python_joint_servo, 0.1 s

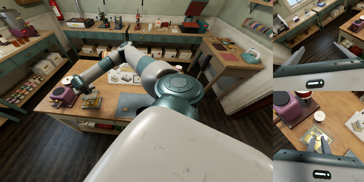R joints 78 40 -102 103 -134 76 99, 685 -267 154, 44 -21 -87, -43 -90 0, 23. L joints -23 71 77 142 -96 93 24, 412 507 556, 81 4 -58, -7 -99 -16, 128. Torso joints 930. Base. Head -59 51. Camera 94 -63 770, 32 -54 -78, -86 -51 0
right.servo_j([1.359, 0.704, -1.777, 1.800, -2.345, 1.328, 1.735])
right.gripper.move(0.023)
left.servo_j([-0.409, 1.236, 1.339, 2.484, -1.669, 1.628, 0.416])
left.gripper.move(0.128)
torso.move(0.930)
base.move(0.000, 0.000, 0.000)
head.move(-1.033, 0.892)

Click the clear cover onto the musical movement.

right.servo_j([1.337, 0.651, -1.776, 1.766, -2.369, 1.332, 1.756])
right.gripper.move(0.011)
left.servo_j([-0.409, 1.235, 1.340, 2.485, -1.668, 1.629, 0.417])
head.move(-1.031, 0.893)
